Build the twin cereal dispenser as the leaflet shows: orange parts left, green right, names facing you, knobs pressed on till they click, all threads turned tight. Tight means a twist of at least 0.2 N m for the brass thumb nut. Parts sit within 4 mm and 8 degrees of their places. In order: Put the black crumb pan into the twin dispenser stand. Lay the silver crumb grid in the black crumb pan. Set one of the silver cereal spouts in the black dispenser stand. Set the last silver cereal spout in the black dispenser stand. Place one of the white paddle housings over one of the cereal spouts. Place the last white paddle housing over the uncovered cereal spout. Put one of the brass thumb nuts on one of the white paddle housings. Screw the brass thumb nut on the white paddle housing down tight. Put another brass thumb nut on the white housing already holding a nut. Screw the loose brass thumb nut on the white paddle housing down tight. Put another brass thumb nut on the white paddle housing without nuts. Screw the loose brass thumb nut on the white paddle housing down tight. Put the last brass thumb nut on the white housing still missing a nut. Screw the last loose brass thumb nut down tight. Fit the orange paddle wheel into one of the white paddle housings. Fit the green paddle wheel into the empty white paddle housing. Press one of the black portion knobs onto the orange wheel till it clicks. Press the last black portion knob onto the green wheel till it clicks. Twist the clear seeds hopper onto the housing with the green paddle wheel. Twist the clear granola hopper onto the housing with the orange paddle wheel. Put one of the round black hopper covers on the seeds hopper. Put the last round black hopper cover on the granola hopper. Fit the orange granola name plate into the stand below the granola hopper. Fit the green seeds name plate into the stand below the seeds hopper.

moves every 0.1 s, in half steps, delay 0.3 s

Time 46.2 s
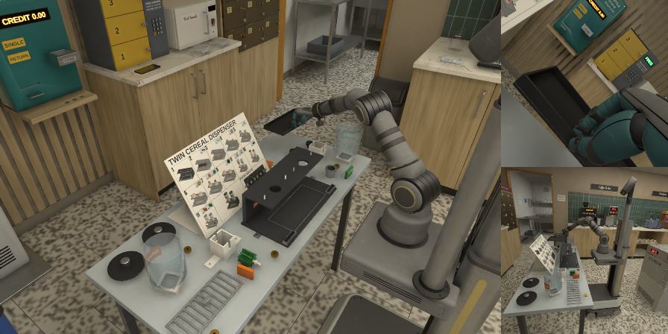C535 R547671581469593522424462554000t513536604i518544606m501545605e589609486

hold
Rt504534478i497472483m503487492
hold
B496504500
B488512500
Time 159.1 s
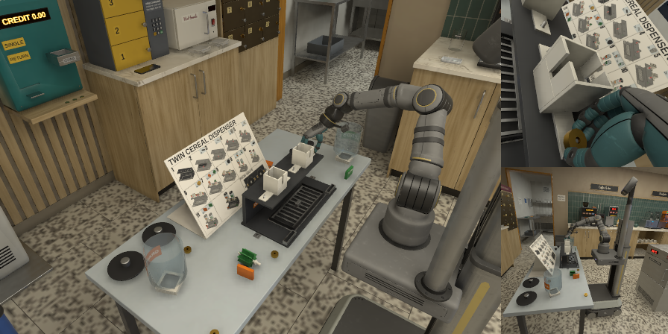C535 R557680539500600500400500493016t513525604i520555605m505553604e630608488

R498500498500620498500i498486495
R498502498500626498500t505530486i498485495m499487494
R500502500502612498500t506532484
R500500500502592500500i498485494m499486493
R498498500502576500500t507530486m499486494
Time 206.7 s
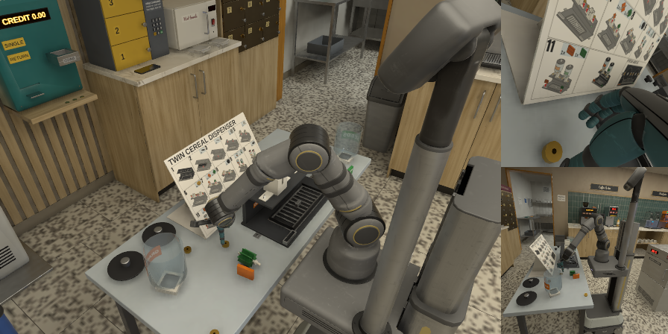C535 R477703455500600500510500599056t513504606i520575606m505570605e530600416

Rt500504500
Rt500503500
Rt500502500i500499501m500498500
Rt500508499i500495500m500495499
Rt500502500i500499500m500499500
R500512502i500501500m500502500
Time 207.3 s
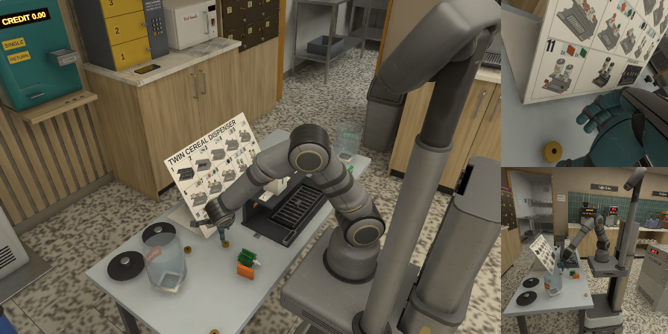C535 R477703455500600500510500599042t513511605i520566605m505566605e530600416

R502532500t500498500
R502546500
R500548500
R500542502e472522504
R500538502500500500500
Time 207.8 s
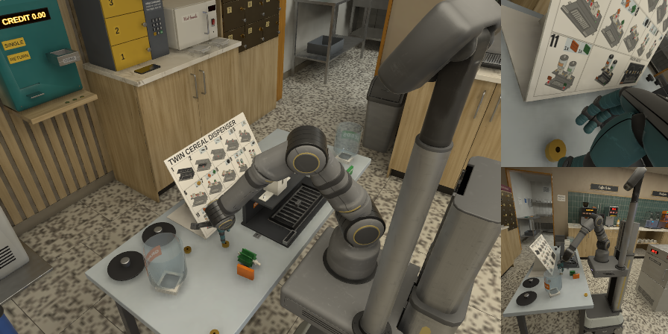C535 R477708454500600500510500599040t513513604i520566605m505566605e528602415

R502530502
hold
R500506500500500500500
R500500502
Rt500506500i500494500m500495500
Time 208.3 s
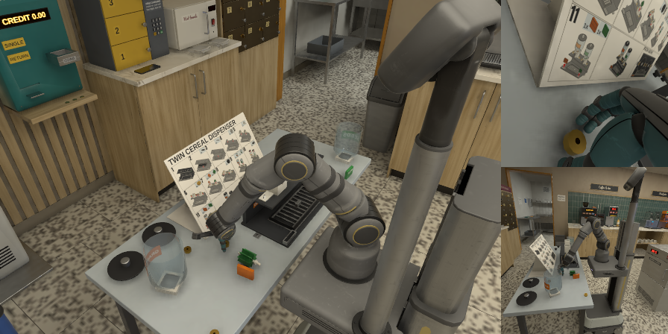C535 R477716454500600500510500599040t513513604i520566605m505566605e523606416

Rt500512500i500489500m500489500
Rt500512500i500488500m500488500
Rt500511500i500489500m500488500
Rt500503500i500494500m500495500
Rt500502499i500498499m500499499
Rt501508497i499497498m500498498
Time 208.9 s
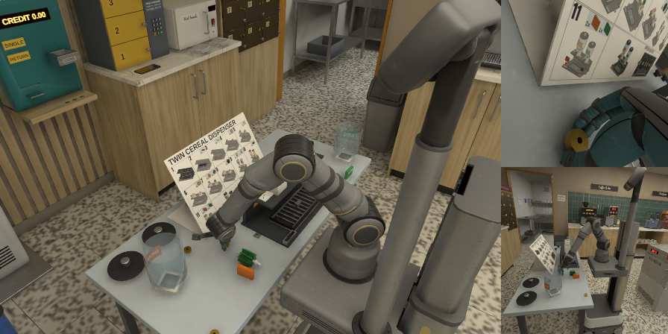C535 R477716455500600500511500599020t513523605i520555606m505556605e523606416

Rt501514495i499495497m500496497
R500492502t501512497i499496499m500496498
R500480502t501508498
R500462502t501507498
R500444500
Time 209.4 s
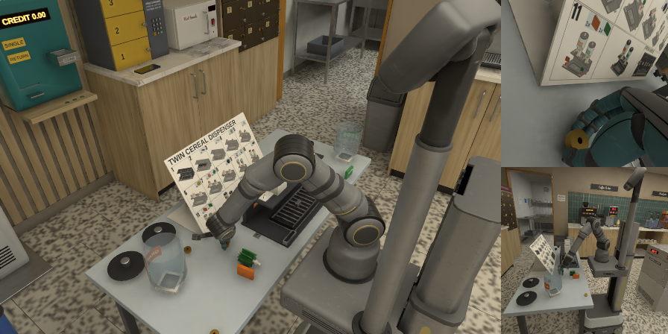C535 R477716455500600500511500599018t513524604i520554605m505555605e523606416

R502446500t500507498
R502464502
hold
hold
hold
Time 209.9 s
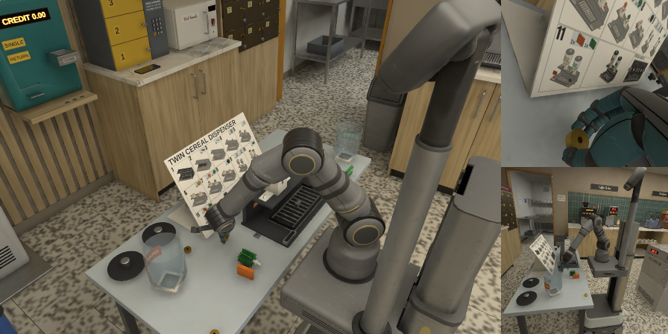C535 R477706454500600500510500599018t513524604i520554606m505555605e529601416

hold
R500456500
R500410500
R500376502
R500372502t501509498
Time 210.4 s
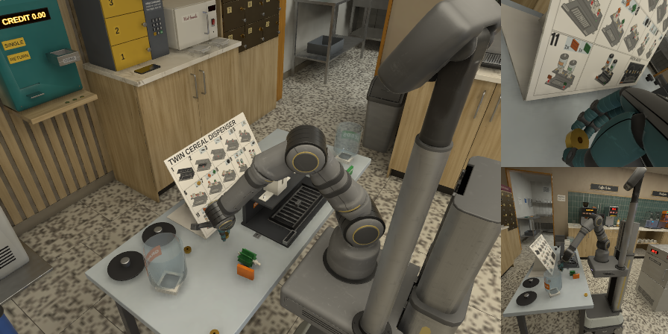C535 R477704455500600500511500599018t513524604i520554606m505555605e530601416

R500374502t501511497i499495498m500495498
R500374500t501512497i499494498
R500374502
R503378506498498496500t501513497i499493498m500494498
R516394519487492487500
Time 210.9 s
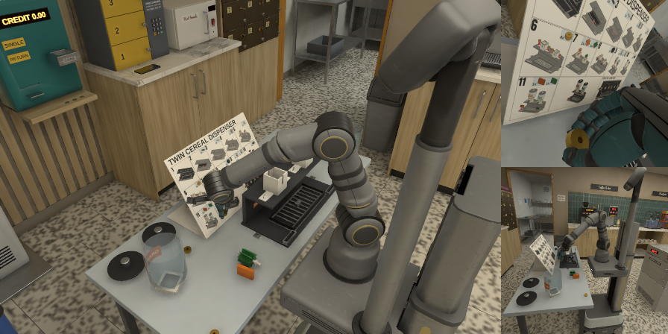C535 R477676454500600500511500599018t513524604i520554605m505555605e546592417

R533418535474484476500
R548452550461474467500
R555478557453466464500
R557490561449460466500
R558490563448456474500
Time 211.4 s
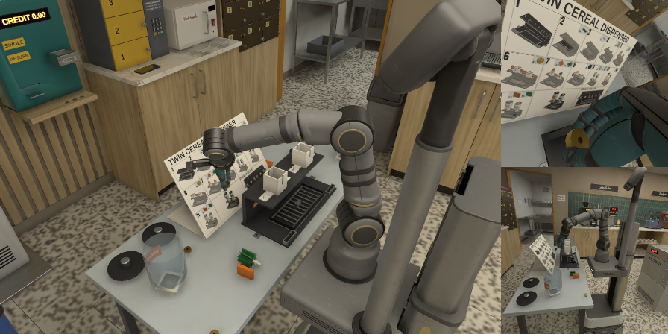C535 R482654459512598487503513599017t513524604i520554605m506555605e553590419

R559488561446452485500
R559484559447448493500
R557480557450446502500
R555476557455444512500
R557474559460442520500
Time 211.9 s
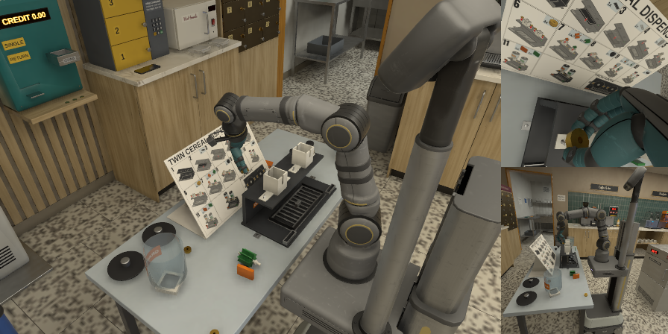C535 R496651471539583459476552582017t513524604i520554605m506555605e550592425

R557472559464442527500
R557472561471440533500
R557472561477440538500
R559472561486442543500
R561470561492444547500
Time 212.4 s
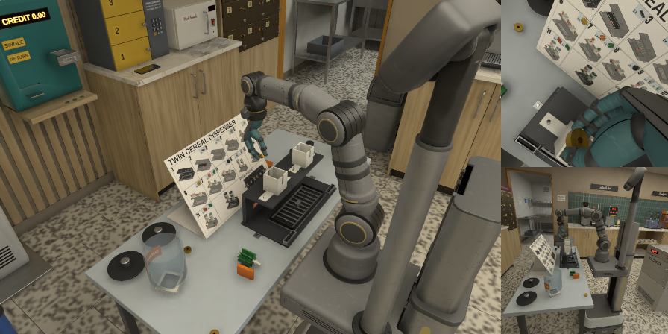C535 R509645484546576454437565543017t513524604i520554605m506555605e550593432

R563468561500444548500
R563468559506444550500
R563468557514448549500
R565470557520450550500
R565476555526452550500
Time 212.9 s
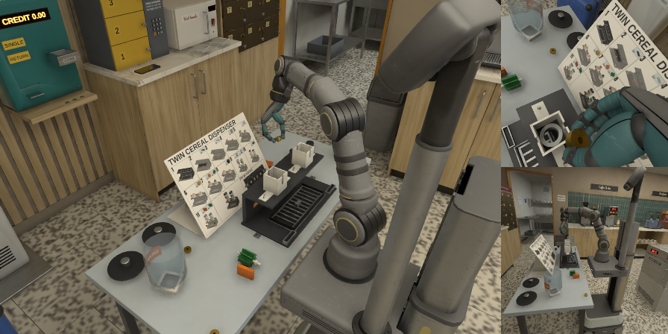C535 R523638498534589469407537505017t513524604i520554605m506555605e554595440

R563492551526454548500
R547532538519466534500
R530576525512480521500
R513608511505490510500t500510497i499494499
R504618504t500509498i499495499m499495499
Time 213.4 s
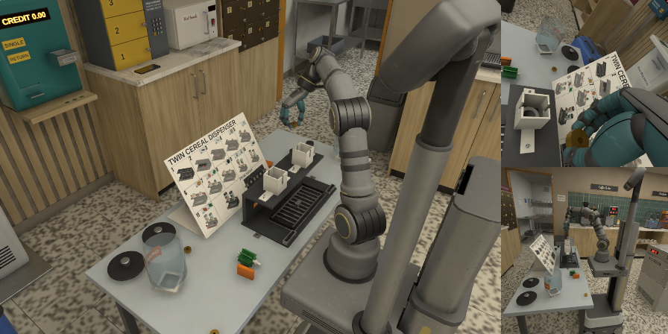C535 R536636511505600494404503473017t513524604i520554605m506555605e560597446

R500612500t500511497
R498602500t501512496i499494498m500494498
R498586500t501513496i499493498
R498574500m500493497
R500566500
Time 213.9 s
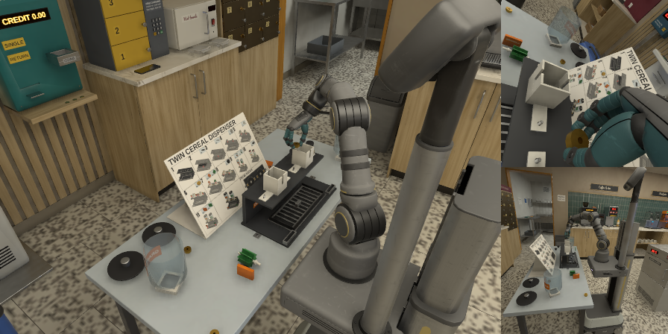C535 R538661512501600496405500469017t513524604i520554606m505555605e560598449

R500558500
R500538500t501511497i499494498m500494498
R500518500
hold
Rt501509498i500495499m500495499
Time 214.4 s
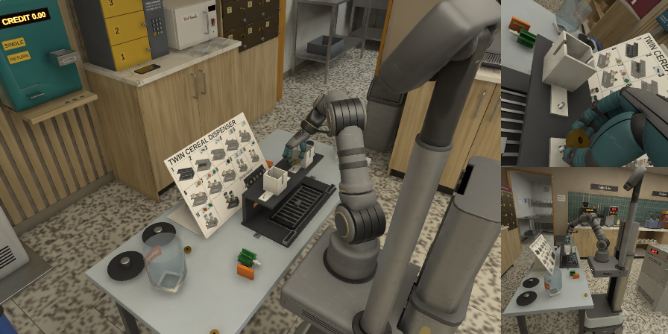C535 R538675512501600496405500469017t513524604i520553605m505554605e559600453

Ri500496499
hold
Rm500495498
R498500500502500500500
R498500500506500501500
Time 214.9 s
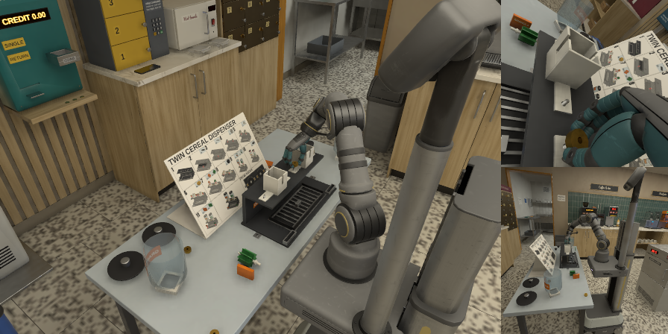C535 R538676512501600496405500469018t513524604i521553606m505555606e559600453

R498500500508500503500
R498500498508500503500
R498504500508500501500
R500506500504500502500
R500508500
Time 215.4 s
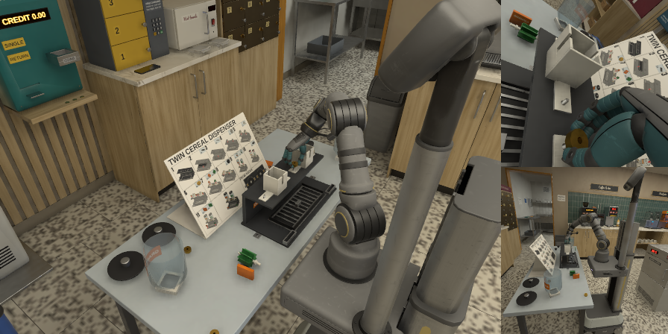C535 R537676512500600500405500469018t513524604i521553605m506554606e559599451

R500508500
R498510500
R500512500
R500510500
R500506500
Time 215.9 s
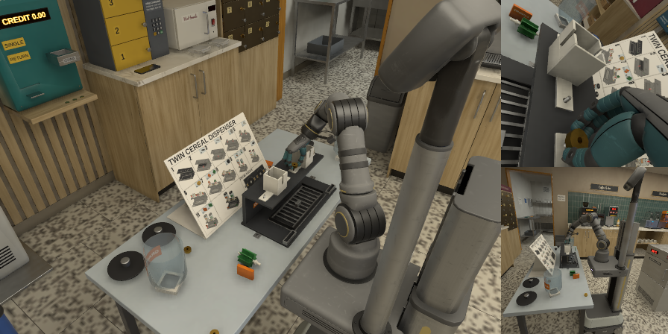C535 R537678512499600502405500469018t513524604i521553605m506554606e559599451

hold
hold
hold
R500500500500532500500
R500500500500562500500
R500498500500584502500
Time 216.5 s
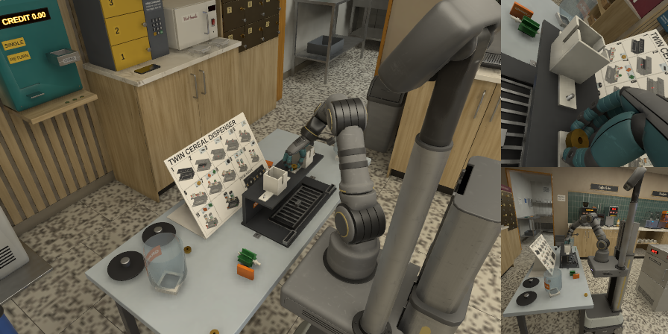C535 R537679512499600502405500469018t513524604i521553605m506555606e559600452

R500498500500584502500t501507498i499497499m500496498
R500498500500558502500t501502500i500499500m500499500
R500500500500528500500t500499500i500501500m500501500
R498500502t500499500i500501500m500501500
R494500503498500498500t501498500i500502500m500501500
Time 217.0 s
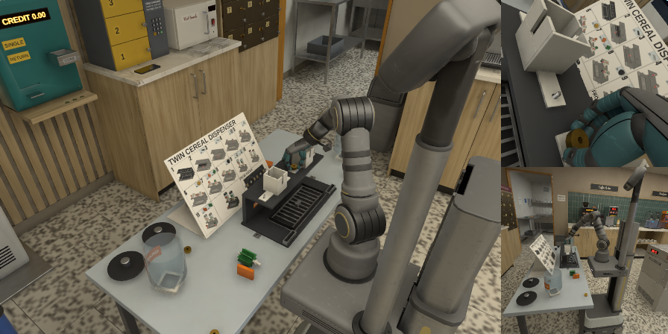C535 R537679512499600502402499518018t513524604i521553605m506555606e561594441

R490500505496500498500t501498500i500503500m500502500
R486502505t501494500i500507500m500505500
Rt500489500i500511500m500510500
R492500503t500486499i499512500m500511500
Rt500488499
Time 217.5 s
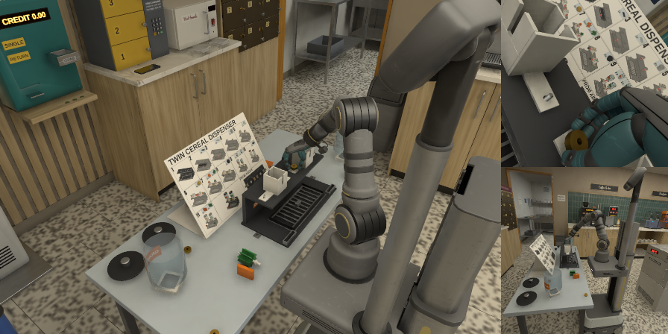C535 R536679513500600501403500525025t513520605i521557606m506558606e561594441

Rt500496500
Rt500501500m500501499
R498500498t500503500
R485500493
R473500488
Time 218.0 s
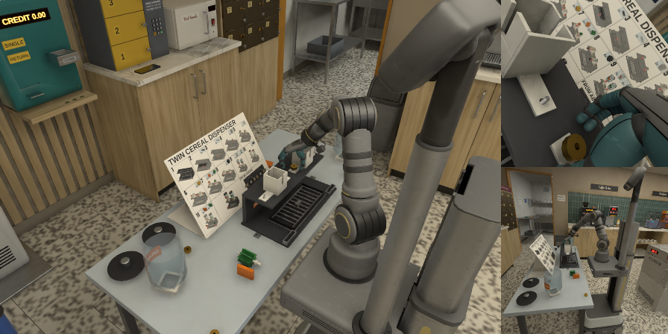C535 R535680513500600501403500524051t513506604i520569606m506569606e561594441

R467500489t500501500
R467500493498500500500
R470500503t500503500
R471498513t499505500
R478500522
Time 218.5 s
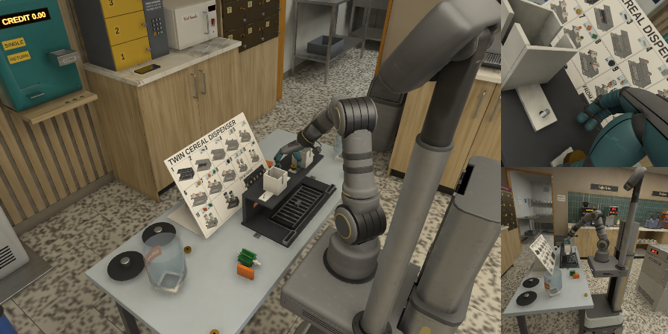C535 R530680511500600500403500525052t514505604i520569606m506569605e560594440

R486500529t496507500
R501500534t494506500
R515500533t492504500
R526500522t491500500
R533502509t493496500
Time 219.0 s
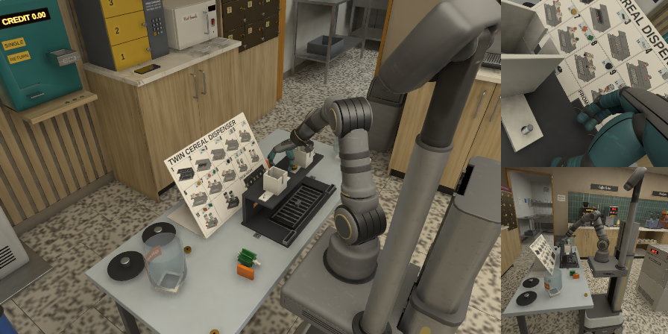C535 R526679515500600500403500525044t518513604i520569606m506569605e558595443

R532502497t495493500
R529502489t499491501
R520500480t502490501
R512500475t504491501
R500500472t506494500
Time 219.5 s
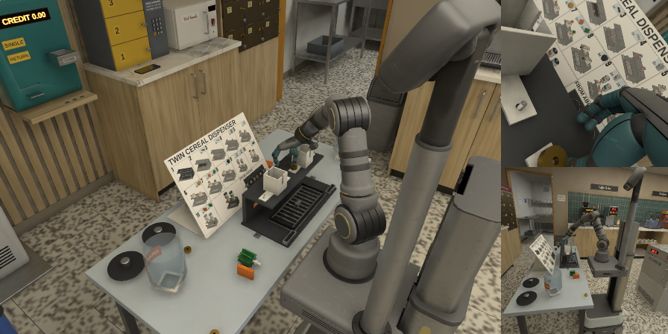C535 R531680517500600500403500525043t506514604i520569606m506569605e559596444

R490500475t506497500
R481500484t506500500
R475498492t504502500
R472500502t503504500
R473500510t501505500
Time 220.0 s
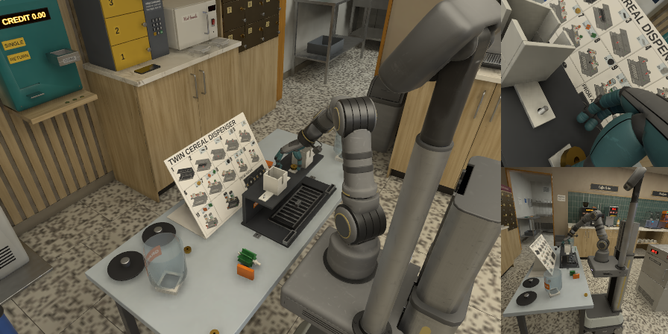C535 R531680511500600500403500525054t512503604i520569606m506569605e560594440

R478500522t499506500
R486500529t497507500e482512520
R501500532t495507500
R515500531t492505500
R526500522t490501500
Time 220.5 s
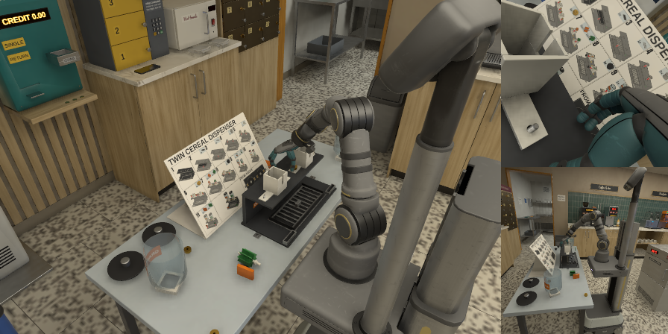C535 R526679513500600499403500525050t520507604i520569606m506569605e558595442

R533502511t490497500
R532502499t492492500
R529502489t496490500
R520500480t500489500
R512500475t503490500
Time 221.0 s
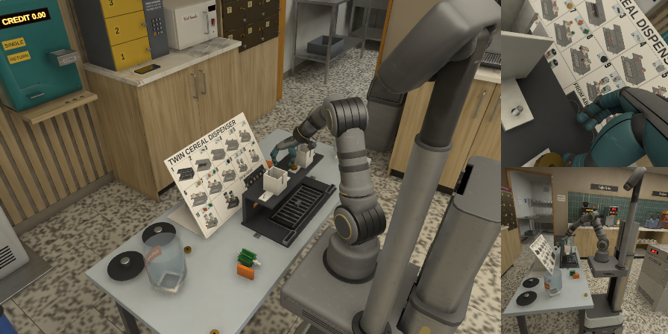C535 R530679517500600500403500525039t508518604i520569606m506569605e557596445

R500500472t505492500
R490500475t507496501
R481500484t506499501
R475500492t505502501
R472500500t503504500
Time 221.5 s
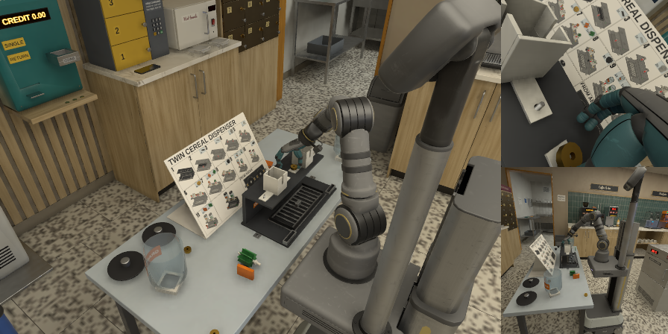C535 R532680512500600500403500525054t509503604i520569606m506569605e559594441

R473500510t502506500
R478500522t500506500
R486500529t498507500
R501500532t495507500
R515500531t492506500
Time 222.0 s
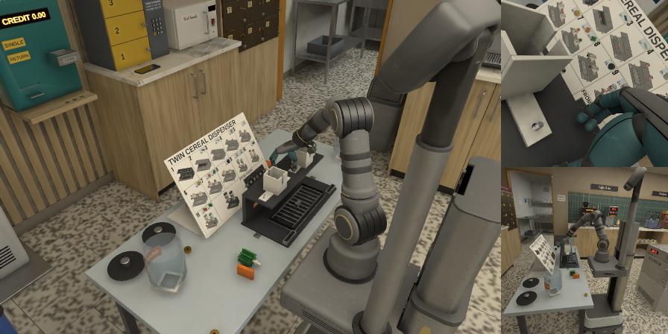C535 R527680512500600500403500525053t518504604i520569606m506569605e558595441

R526500522t491502500
R533502511t490497500
R534502499t492493500
R531502489t495490500
R520500480t500488501
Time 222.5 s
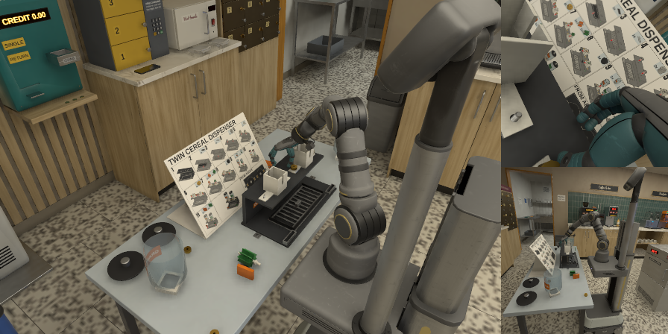C535 R529679517500600500403500525038t513519604i520569606m506569605e557596445

R514500475t503490501
R514500479t505492501
R517498487t506496500
Rt504501500
R508500499t503503500
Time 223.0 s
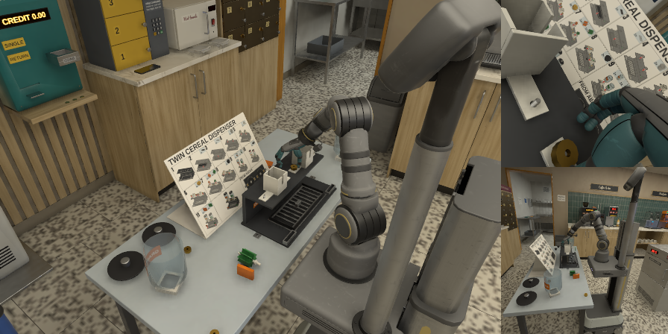C535 R533680513500600500403500524051t509506604i520569606m506569605e559595442

Rt501504500
R500500500
hold
Rt500501500
hold
R492500497
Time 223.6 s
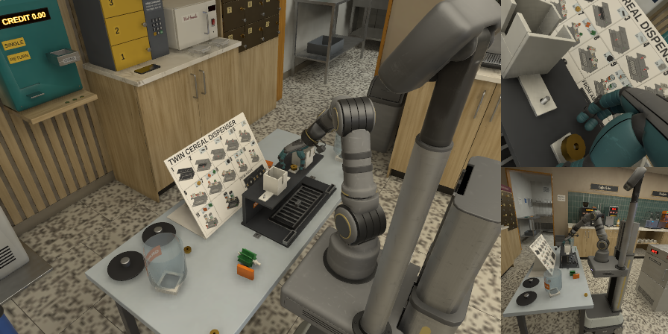C535 R535680513500600500403500525048t512509604i520569606m506569605e560594441

R479500492
R469500489
R467500491
R468500497
R468500505t501505500
R473500516t500507500
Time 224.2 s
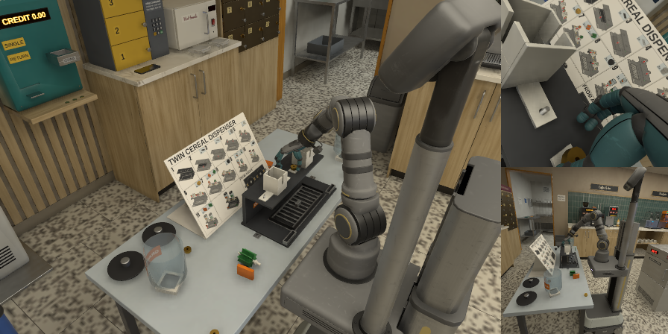C535 R531680511500600500403500525052t512505604i520569606m506569605e559594440

R480500528t498508500
R493500533t496508500
R507500534t493506500
R520500526t492502500
R529502516t493498500
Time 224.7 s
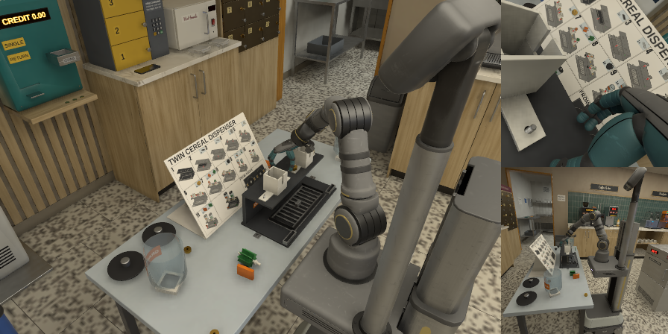C535 R526679514500600500403500525046t518511604i520569606m506569605e557595443

R533502505t494495500
R532502493t496492500
R525500484t499490500
R516500477t502490500
R504500474t505491500
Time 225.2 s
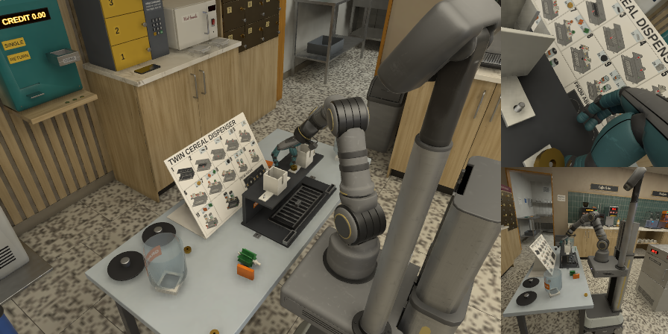C535 R531680517500600500403500525041t508516604i520569606m506569605e558596445

R494500472t507494500
R484500479t506498501
R477500486t505501501
R474500496t502503501
R470500507t501505500
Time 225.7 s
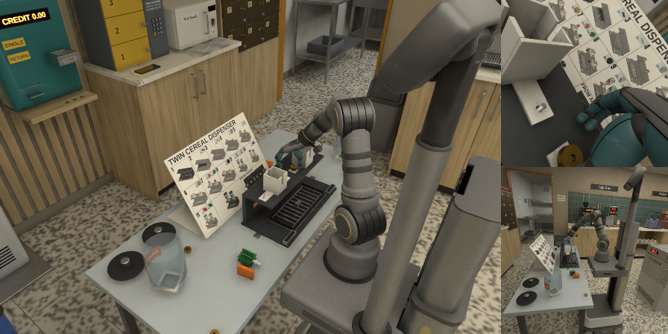C535 R532680512500600500403500525053t512504604i520569606m506569605e560594441

R475500516t499506500
R482500526t498507500
R493500531t496508500
R507500534t493507500
R521500528t491503499
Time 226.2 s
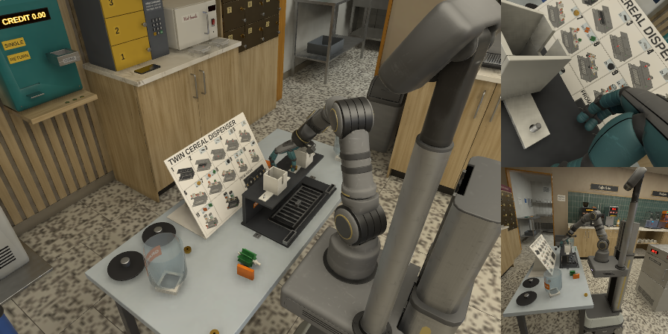C535 R526680513500600499403500525051t519506605i520569606m506569605e558595442

R530500518t492499499
R533500505t494495500
R532500493t496492500
R527500484t499490501
R518500476t502490501
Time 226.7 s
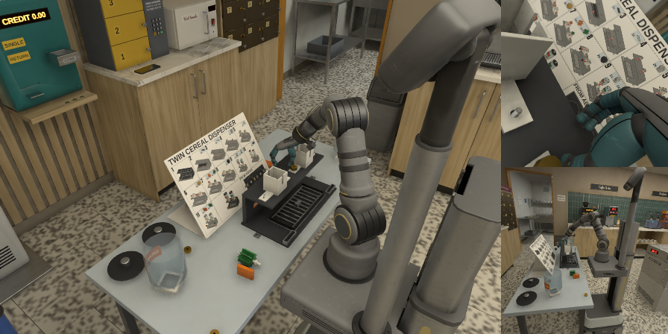C535 R530679517500600500403500525039t510517603i520569606m506569605e558596445

R506500471t504491501
R494500472t506494500
R484500479t506498500
R477500488t505501500
R474500496t503503500
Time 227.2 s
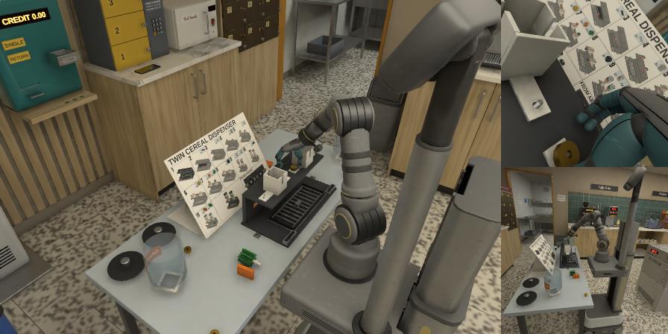C535 R533679513500600500403500525053t509504604i520569606m506569605e560594441

R470500507t502504500
R475500516t500505500
R482500526t498506500
R493500531t496507500
R507500534t493507500
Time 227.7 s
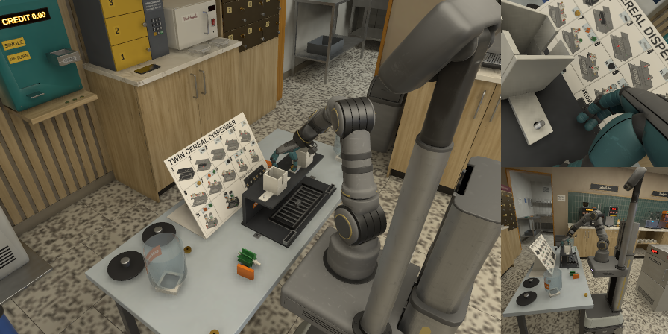C535 R527680512500600500403500525053t517504604i520569606m506569605e559594441

R523500534t491504500
R535500531t491500500
R540500519t492496500
R542500498t496495500
R532500477t501496500
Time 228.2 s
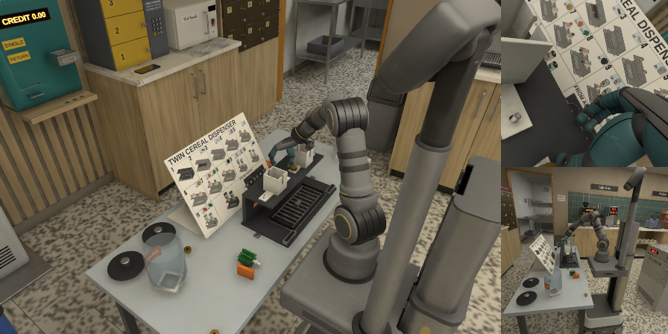C535 R529679518500600500403500525042t513515604i520569606m506569605e557597446

R521500464t503497500
R509500465
R502500478
hold
hold
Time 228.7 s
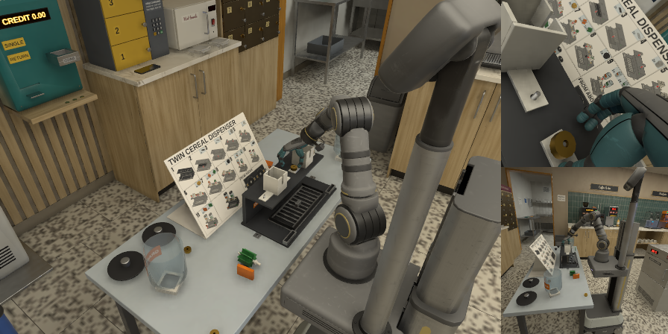C535 R535680514500600500403500525048t512509604i520569606m506569605e560595442

hold
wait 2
R486498495
R473498490
R465500489
R469500491
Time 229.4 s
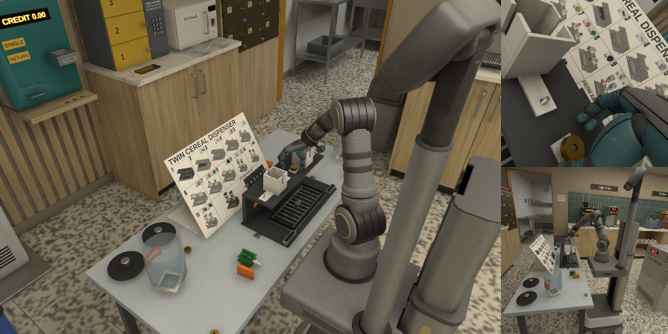C535 R535680513500600500403500525048t512509604i520569606m506569605e560594441

R475500486t501504501
R484500481t501507501
R507500487t500507501
R530500499t500502500
R538500519
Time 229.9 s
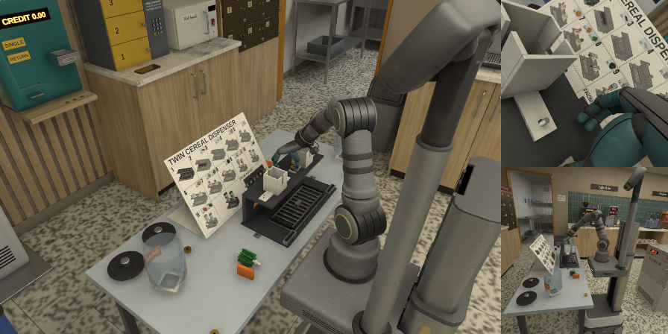C535 R529679510500600500403500525049t513508605i520569606m506569605e560593439

R531500529
R518500525t500499500
R507500513
R502500504
hold
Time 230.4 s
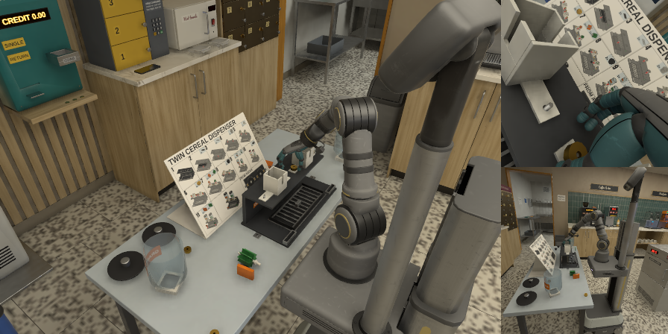C535 R535680512500600500403500524047t513510605i520569606m506569605e560594441

hold
R504500500
R508500499t500504500i500498500m500498500
R510500499t500501500
R508500499500494500500t500504500i500495500m500495501
R504500500500468500500t500501500i500499500m500499500
R502500500500440500500t500507499i500497499m500497499
